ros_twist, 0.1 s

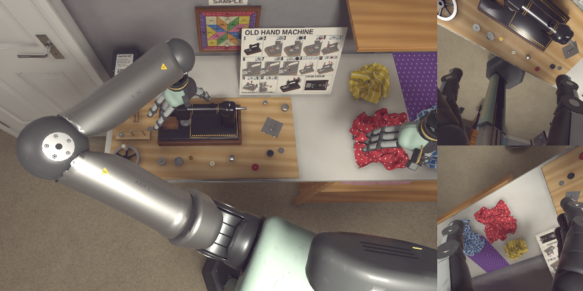R 469 -125 427, 0 0 -100, 0 100 0, 126, tips 0 -75 145, 23 74 147, 0 74 147, -23 74 147. L 363 473 408, 2 -1 -100, 78 -62 2, 126, tips 0 76 145, 23 -103 129, 0 -74 147, -23 -103 129. Base. Camera 34 208 1199, 31 15 -94, 41 -91 -1

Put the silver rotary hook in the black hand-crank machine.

right_twist: {linear: {x: 0.000, y: 0.000, z: 0.000}, angular: {x: 0.00, y: 0.00, z: 0.00}}
right_gripper: {position: 0.126}
right_thumb: {thumb_x: 0.000, thumb_y: 0.000, thumb_z: 0.000}
right_index: {index_x: 0.000, index_y: 0.000, index_z: 0.000}
right_middle: {middle_x: 0.000, middle_y: 0.000, middle_z: 0.000}
right_ring: {ring_x: 0.000, ring_y: 0.000, ring_z: 0.000}
left_twist: {linear: {x: -0.122, y: 0.088, z: -0.103}, angular: {x: -0.25, y: 0.03, z: 0.94}}
left_gripper: {position: 0.126}
left_thumb: {thumb_x: 0.000, thumb_y: 0.000, thumb_z: 0.000}
left_index: {index_x: 0.000, index_y: 0.000, index_z: 0.000}
left_middle: {middle_x: 0.000, middle_y: 0.000, middle_z: 0.000}
left_ring: {ring_x: 0.000, ring_y: 0.000, ring_z: 0.000}
cmd_vel: {linear: {x: 0.000, y: 0.000}, angular: {z: 0.00}}
